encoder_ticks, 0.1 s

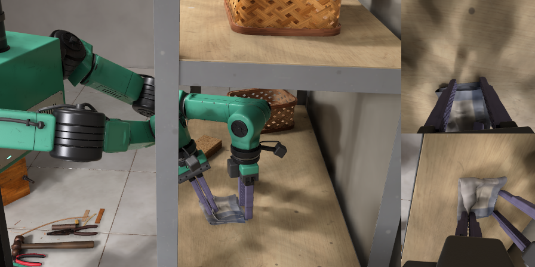R joints 87 -16 -115 79 63 -67 -16, 460 184 612, 45 5 -89, 74 54 40, 2. L joints 48 34 -34 67 -136 96 43, 529 240 597, 5 4 -100, 52 -85 -1, 44. Torso joints 510. Camera 768 -787 1312, -30 85 -44, 94 34 3
3042,1868,736,2950,2762,1280,1867,2,2589,2437,1662,2814,505,3145,2539,44,510

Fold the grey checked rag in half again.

3045,1879,737,2958,2761,1282,1863,0,2588,2436,1661,2811,504,3142,2536,44,510
